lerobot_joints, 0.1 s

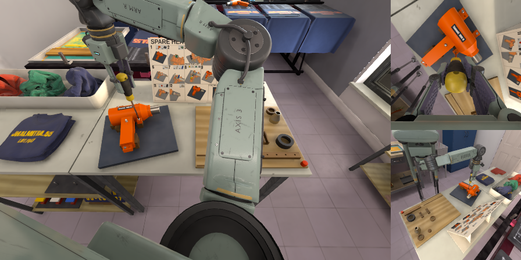R joints -3 117 -81 83 -64 100 6, 567 405 238, 1 2 -100, 100 -8 0, 30. Torso joints 610. Base. Head 20 50. Camera 228 26 535, 60 22 -77, 34 -94 0
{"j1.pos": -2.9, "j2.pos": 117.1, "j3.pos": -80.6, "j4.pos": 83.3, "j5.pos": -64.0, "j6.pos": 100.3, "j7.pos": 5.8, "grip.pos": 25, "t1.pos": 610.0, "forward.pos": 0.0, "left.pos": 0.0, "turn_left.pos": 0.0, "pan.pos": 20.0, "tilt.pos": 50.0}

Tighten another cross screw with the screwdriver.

{"j1.pos": -2.9, "j2.pos": 116.8, "j3.pos": -80.8, "j4.pos": 83.6, "j5.pos": -64.7, "j6.pos": 100.3, "j7.pos": 35.6, "grip.pos": 18, "t1.pos": 610.3, "forward.pos": -0.1, "left.pos": -0.1, "turn_left.pos": 0.0, "pan.pos": 20.0, "tilt.pos": 50.0}
